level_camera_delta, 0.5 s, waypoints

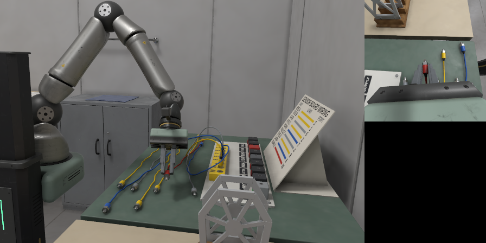R -34 324 864, -2 79 -61, -100 0 4, 14. Base. Camera 413, 1 21 98, 100 -3 0

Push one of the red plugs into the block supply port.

R517431540546499499486 B500500500
